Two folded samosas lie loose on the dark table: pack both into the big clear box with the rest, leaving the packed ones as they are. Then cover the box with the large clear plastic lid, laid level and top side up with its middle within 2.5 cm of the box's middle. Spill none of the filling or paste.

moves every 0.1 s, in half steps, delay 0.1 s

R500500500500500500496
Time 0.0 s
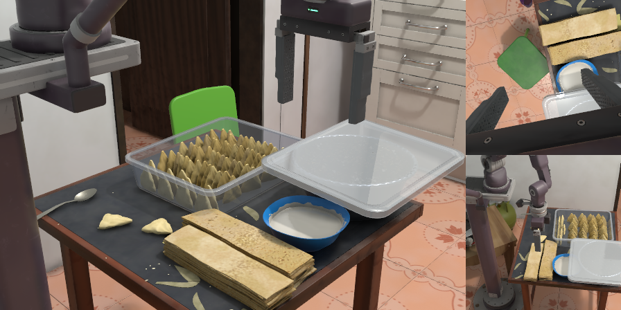C524 R526571443500600500429500570110e497450451

R488510507497512499500
R471524517493532500500
R449542532488552500496
R432556542486562499500
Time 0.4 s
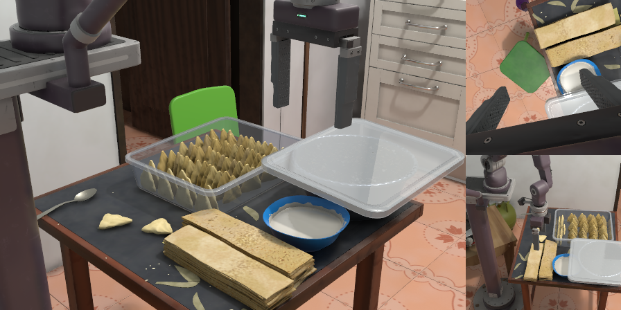C524 R520576446500600496445504583102e498452460

R421564548484566496496
R419564547485566495500
R417564548484566493496
R417564548486566492500
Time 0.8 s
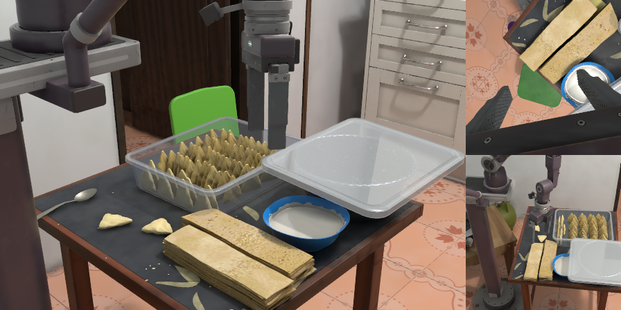C524 R506588455499599486483514598094e498461479

R416564551485564490496
R416564551487562489500
R418564550486562487496
R418564550486562485500
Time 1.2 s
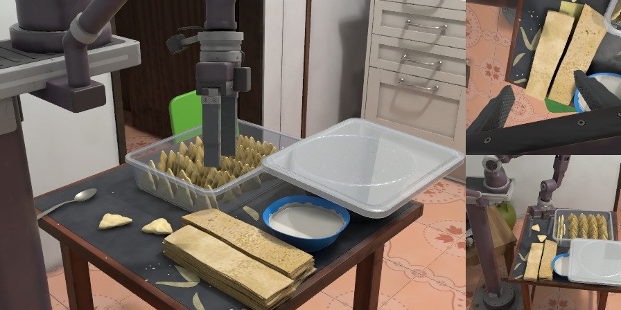C524 R489601465499597475530525592086e491477501

R422560550486558485496
R425554546489554485500
R431550545489548485496
R433548544488546484500
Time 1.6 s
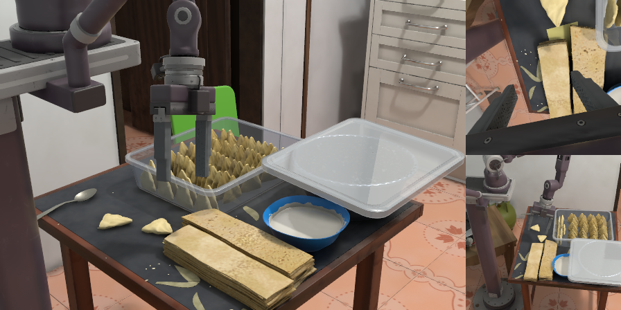C524 R474613475498594466566527570078e467494522

R435548543488546484496
R434546541489548481500
R434546541488548479497e387560492
R434544541488546479500e417546488
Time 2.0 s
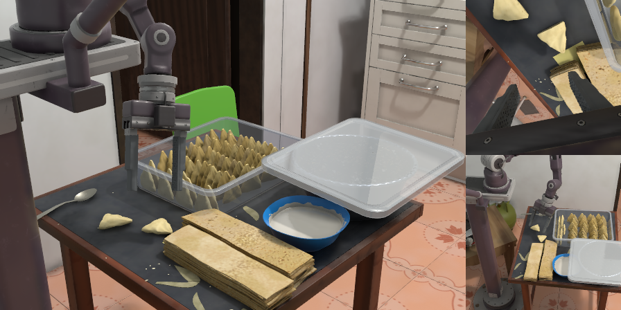C524 R458624484497590457590521537071e428514527

R435542540490544478500e441536486
R439538538490542478500e453532486
R446530534491538480500e463528489
R454522529493532483500e476520491
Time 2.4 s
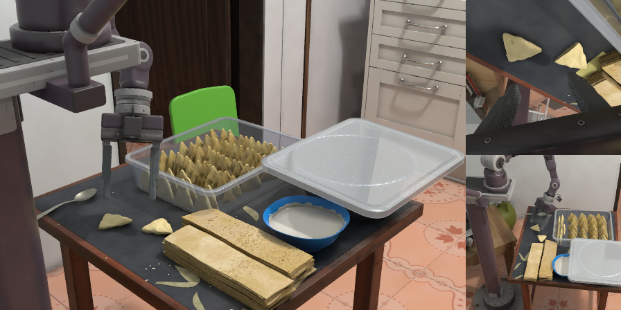C524 R447631491497587450599510511071e419520525

R463516524495526487500e487512494
R473510518496520489500e495504499
R484504512498512492500
R492502507501506497500
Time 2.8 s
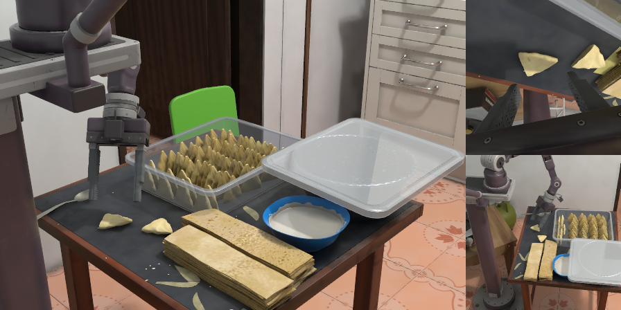C524 R440634496496585447600501494071e415524523

hold
hold
R501522497500502500500e515514503
R501542495e527530503
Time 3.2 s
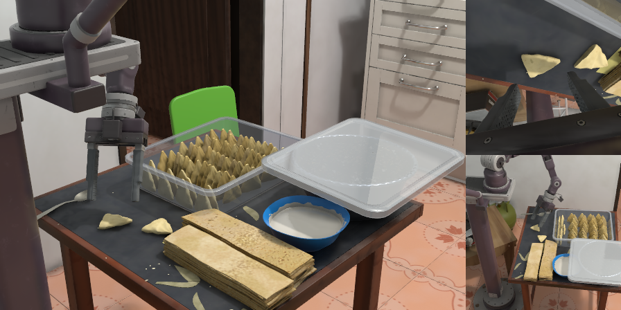C524 R440636496496585447600500492071e416524523

R502548492500502500500
R501540490
R500530493
R500520496
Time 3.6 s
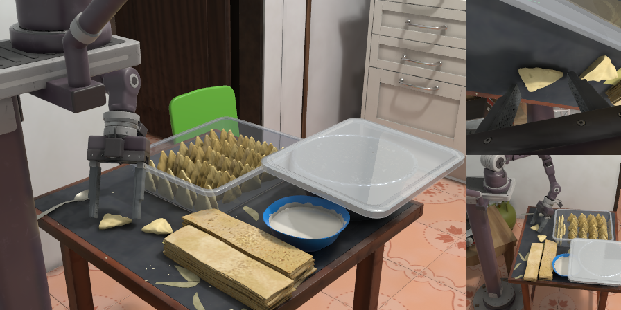C524 R440644494495585447600500491071e419530523

R499510498
hold
R500504500500500500496
hold
hold
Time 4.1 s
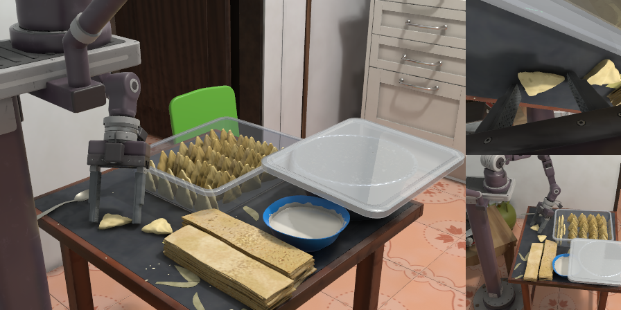C524 R440645494495585447600500491069e419533522

hold
R499504498500500500496
hold
R501504497500500500496
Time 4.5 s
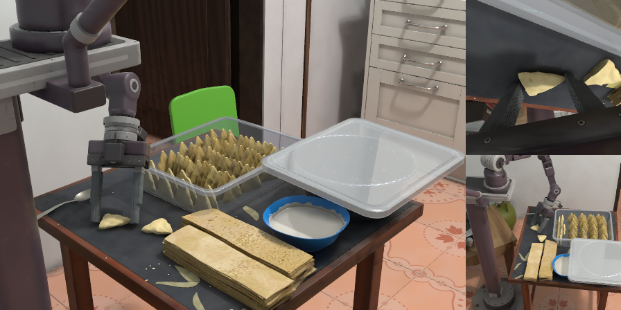C524 R440645494495585447600500491064e419533522

hold
R499504498500500500496
hold
R499504498500500500496
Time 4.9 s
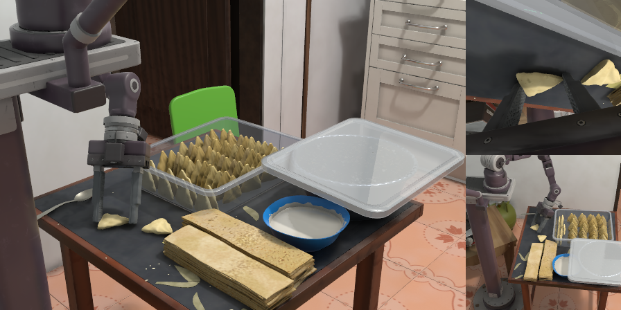C524 R440645494495585447600500491057e419533522

hold
hold
hold
R503476505503502498500
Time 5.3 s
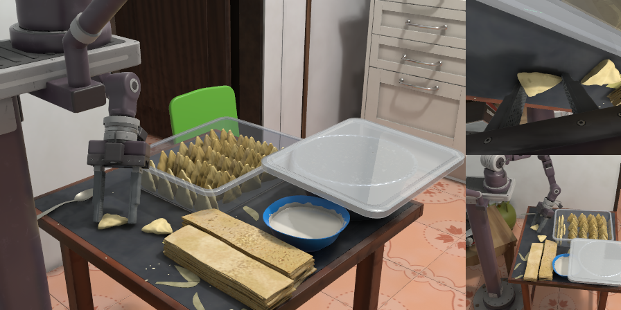C524 R440645494495585447600500491055e419533522

R505446516507504496500
R514422536516510491500
R523416556524516486500
R534428575536522482500
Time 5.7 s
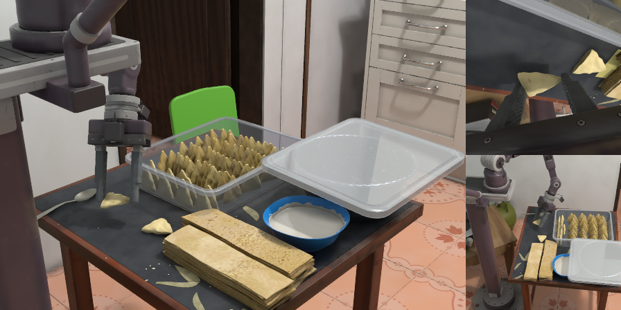C524 R442634499497589454599496486054e418522524

R541446587545528478500
R547466593550532478500
R548482590549532481500
R544492583547530485500
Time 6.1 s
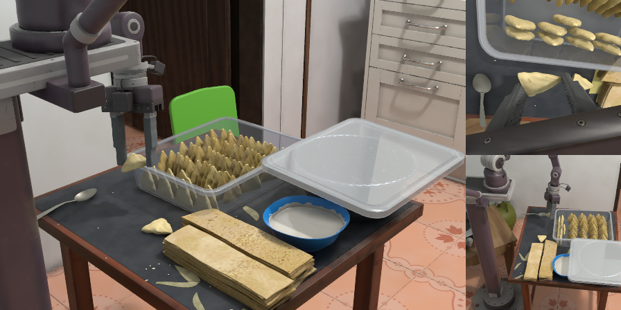C524 R450624517504599485593490464054e422503525

R538496570540526489500
R532496555533520493500
R527496547527516494500e638494491
R521496541523514496500e597506488
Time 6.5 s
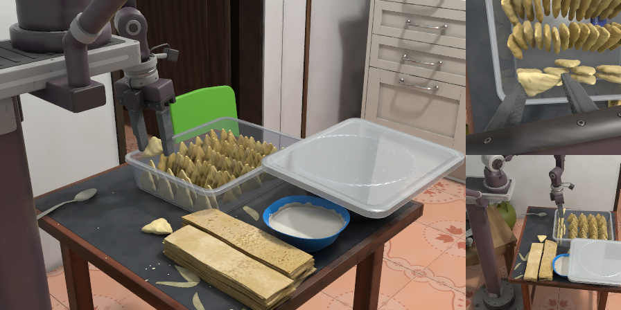C524 R458623530512599509584495446054e446496526

R516498535520510498500
R508498521513506499500
R502500508
hold
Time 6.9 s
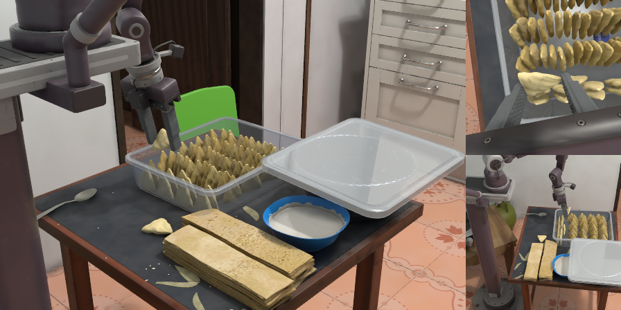C524 R461623536515597519581500441054e461497524

hold
R500500500
R498512501503500498500
R496534505509500492500
R494554506511500491500
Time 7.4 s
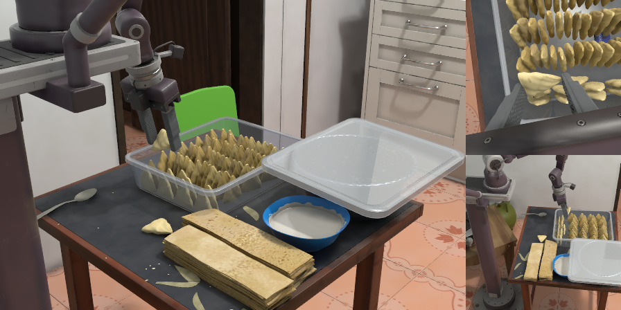C524 R461625536516596521581500441054e462502524

R498564508509500495500e518580499
R502562508e525572495
R503550505
R502530503502500499508
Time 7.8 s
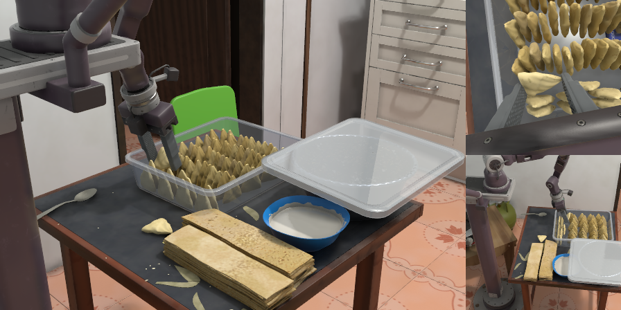C524 R460636537519595526581500441054e465514524

R501512502
hold
hold
hold
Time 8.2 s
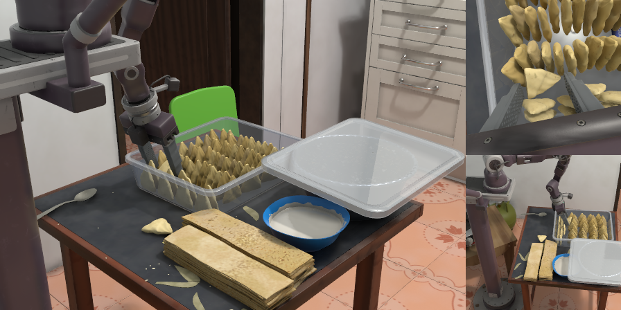C524 R460640538520594526581500441062e465518524

hold
hold
hold
R498470497
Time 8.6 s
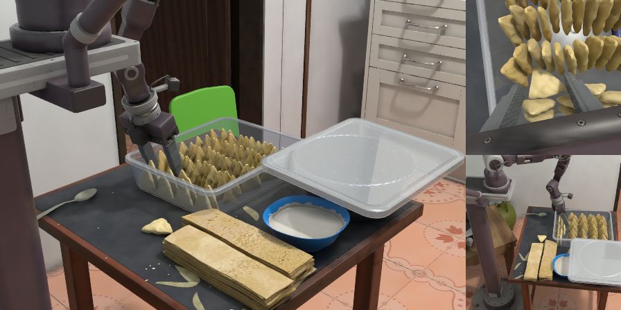C524 R460640538520594526581500441062e465518524

R499438494499500503500
R497410488498502504500
R498396480495502503500
R497390471491502505500e499382482
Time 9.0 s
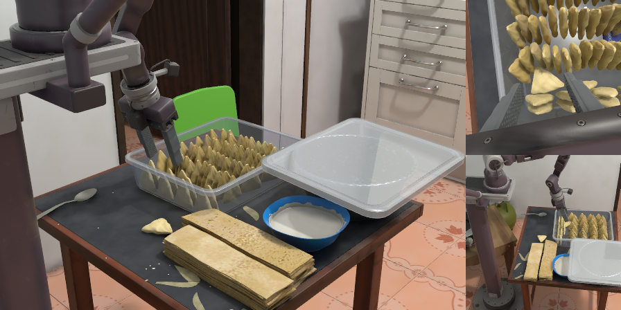C524 R460629536518595526580501441062e467507523

R498392462491502508500e498378473
R501400446488504511500e501384462
R504408431485506514505
R505428414480508517500
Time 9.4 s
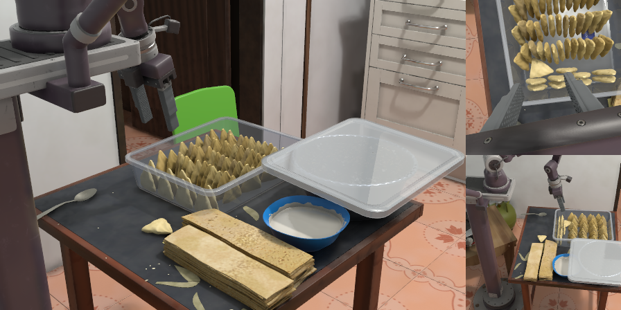C524 R460607529514597520579502439062e468483518

R507450397476508519500
R507490389473510521500
R507530392474510520500
R507568408478508518500
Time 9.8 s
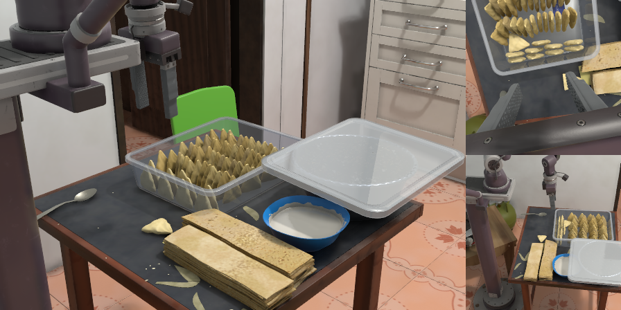C524 R461596510502600505576502435067e471470510

R506590427482506513500
R504602447487504510500
R501604462490502506500
R501596474493502504500
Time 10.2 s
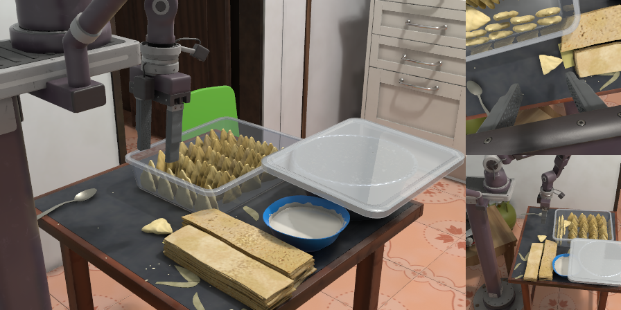C524 R462613494492599493572501431067e488490510

R502582483
R501564490498502501500
R500546496
R501526497
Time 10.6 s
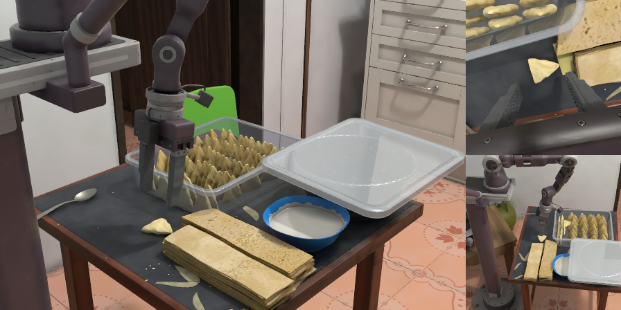C524 R462632490489599489571500430067e493512510

hold
hold
hold
hold
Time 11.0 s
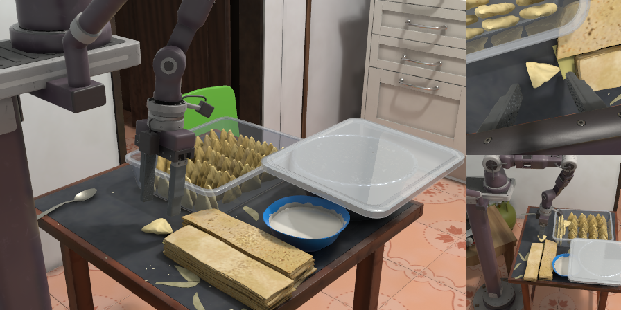C524 R462634489489599489571500430067e493513509

R499502498496500505500
R499506498491500508500
R498510497488500511500
R500508500486500512500
R499508503486500515500
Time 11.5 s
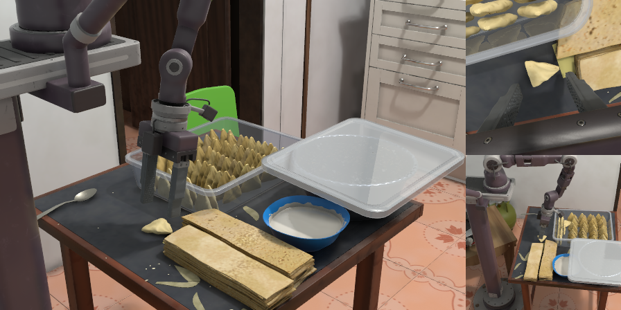C524 R462636489484597484571500430067e485513515

R499508503486500515500
R499510498482500517500
R498512497481500518500
R498514497481498518500
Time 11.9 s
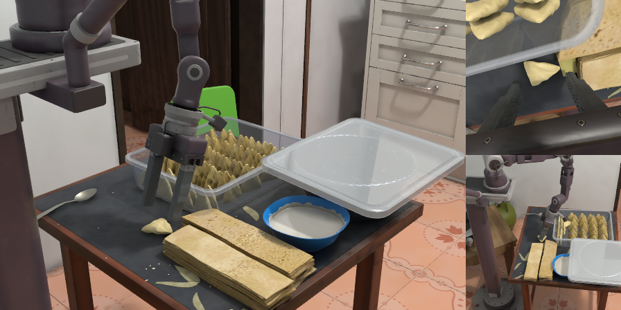C524 R462637489473593474571501430067e468518523

R495518496481498516500
R494524494487500510500
R493528492494500506500
R494526494
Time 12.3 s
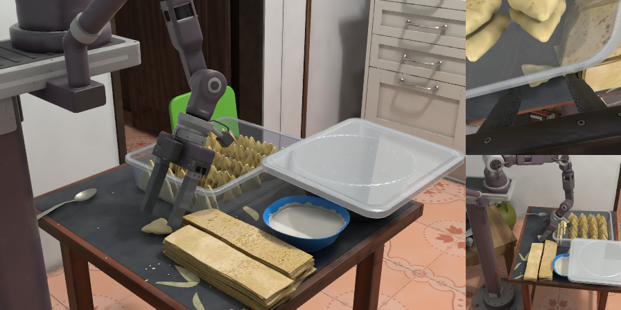C524 R461641488464585462572500430067e464528523

R496520498
hold
R501504502
hold
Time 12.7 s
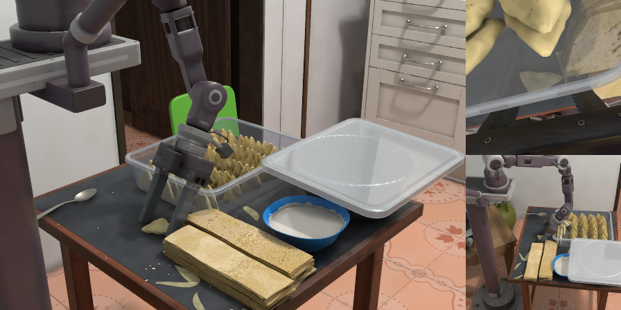C524 R461645488463585462572500430067e464532522

R500502500502500499496
R500502500
hold
hold
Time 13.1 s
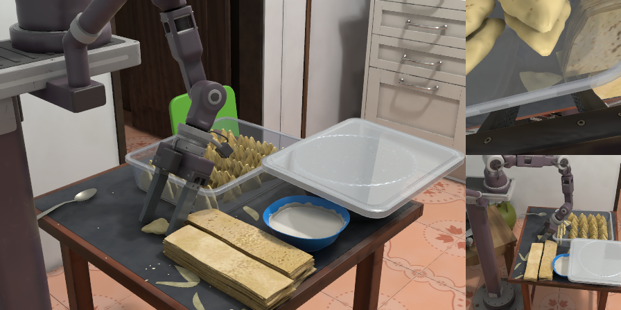C524 R461645488463585462572500430063e464532522

R500502500500500500496
hold
R500502500501500502496
hold
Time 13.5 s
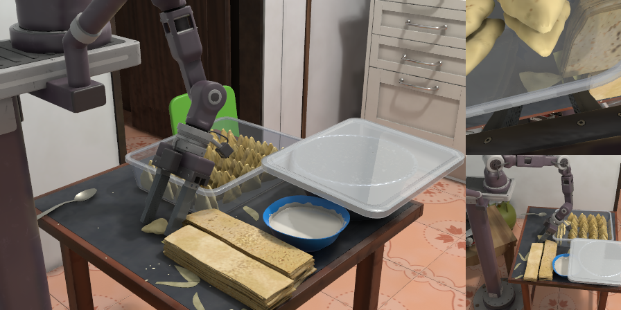C524 R461645487463585462572500430055e464532522

R498502501500500500496
hold
R498502501502500499496
hold
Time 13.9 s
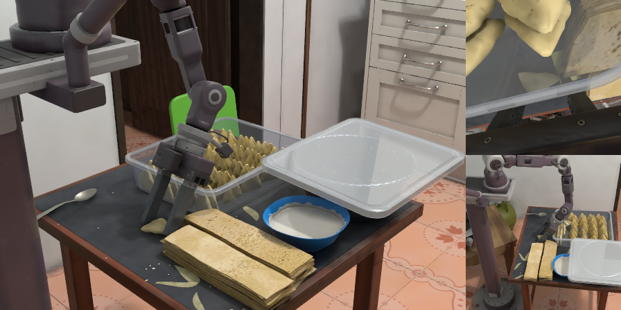C524 R461645488463585462572499430051e463532522

hold
hold
R506470506
R511438512505500497500
R523412524511500491500
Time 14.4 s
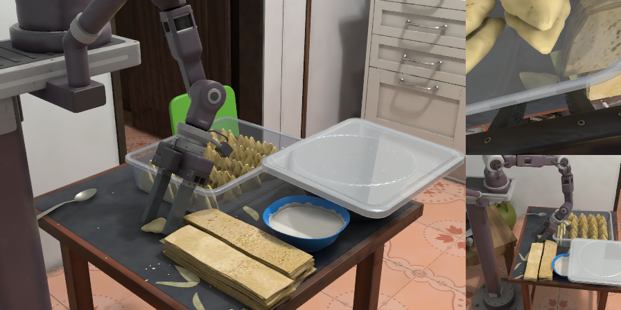C524 R461641488464585462572500430049e464525523

R532404535515498486500
R546412552525498479500
R556432565534498471500
R562460571538496466500
